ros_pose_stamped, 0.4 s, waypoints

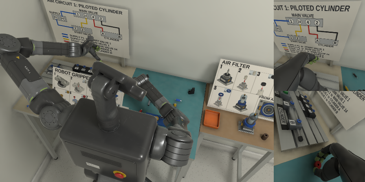R 525 107 24, 0 0 -100, 77 64 0, 18, tips 15 30 124, 24 61 125, 6 64 125, -10 40 61, -21 39 56. L 532 303 270, 29 -51 -81, -86 -50 0, 96, tips 15 12 123, 21 -106 124, 4 -106 125, -13 -107 122, -28 -104 102. Base. Camera -355 -198 1159, 61 19 -77, 30 -95 0
right_pose: {position: {x: 0.5250, y: 0.1073, z: 0.0244}, orientation: {x: 0.426, y: 0.905, z: 0.000, w: 0.001}}
right_gripper: {position: 0.0178}
right_thumb: {thumb_x: 0.0153, thumb_y: 0.0296, thumb_z: 0.1244}
right_index: {index_x: 0.0240, index_y: 0.0609, index_z: 0.1252}
right_middle: {middle_x: 0.0063, middle_y: 0.0638, middle_z: 0.1253}
right_ring: {ring_x: -0.0095, ring_y: 0.0398, ring_z: 0.0611}
right_little: {little_x: -0.0211, little_y: 0.0394, little_z: 0.0555}
left_pose: {position: {x: 0.5318, y: 0.3029, z: 0.2704}, orientation: {x: 0.825, y: -0.475, z: 0.266, w: 0.154}}
left_gripper: {position: 0.0960}
left_thumb: {thumb_x: 0.0150, thumb_y: 0.0120, thumb_z: 0.1231}
left_index: {index_x: 0.0211, index_y: -0.1057, index_z: 0.1242}
left_middle: {middle_x: 0.0040, middle_y: -0.1062, middle_z: 0.1253}
left_ring: {ring_x: -0.0125, ring_y: -0.1069, ring_z: 0.1215}
left_little: {little_x: -0.0281, little_y: -0.1044, little_z: 0.1022}
base: {forward: 0.0000, left: 0.0000, turn_left: 0.000}

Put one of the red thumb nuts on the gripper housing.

right_pose: {position: {x: 0.5246, y: 0.1075, z: 0.0405}, orientation: {x: 0.426, y: 0.905, z: 0.000, w: 0.001}}
right_gripper: {position: 0.0029}
right_thumb: {thumb_x: 0.0163, thumb_y: 0.0386, thumb_z: 0.1224}
right_index: {index_x: 0.0234, index_y: 0.0574, index_z: 0.1243}
right_middle: {middle_x: 0.0062, middle_y: 0.0588, middle_z: 0.1241}
right_ring: {ring_x: -0.0095, ring_y: 0.0408, ring_z: 0.0574}
right_little: {little_x: -0.0211, little_y: 0.0404, little_z: 0.0529}
left_pose: {position: {x: 0.5315, y: 0.3029, z: 0.2706}, orientation: {x: 0.825, y: -0.475, z: 0.267, w: 0.155}}
